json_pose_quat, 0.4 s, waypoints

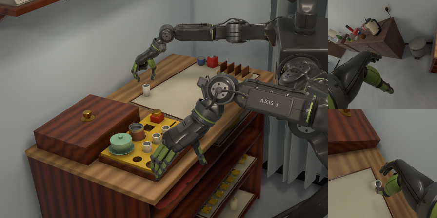R 633 -393 906, 1 0 -100, 99 17 1, 46, tips 15 17 125, 24 78 126, 6 78 125, -10 40 66, -21 39 59. L 341 489 1097, 0 0 -100, -92 -38 0, 96, tips 15 12 123, 21 -106 124, 4 -106 125, -13 -107 122, -28 -104 102. Base. Camera 185 1368 1750, 18 -86 -49, -98 -18 -6
{"right": {"position": [0.633, -0.393, 0.906], "rotation": [0.001, 0.645, 0.764, 0.004], "gripper": 0.046, "thumb": [0.015, 0.017, 0.125], "index": [0.024, 0.078, 0.126], "middle": [0.006, 0.078, 0.125], "ring": [-0.010, 0.040, 0.066], "little": [-0.021, 0.039, 0.059]}, "left": {"position": [0.341, 0.489, 1.097], "rotation": [0.000, 0.832, -0.555, 0.000], "gripper": 0.096, "thumb": [0.015, 0.012, 0.123], "index": [0.021, -0.106, 0.124], "middle": [0.004, -0.106, 0.125], "ring": [-0.013, -0.107, 0.122], "little": [-0.028, -0.104, 0.102]}, "base": [0.000, 0.000, 0.000]}

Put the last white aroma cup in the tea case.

{"right": {"position": [0.637, -0.412, 0.890], "rotation": [0.003, 0.658, 0.753, 0.000], "thumb": [0.015, 0.016, 0.125], "little": [-0.021, 0.039, 0.060]}}
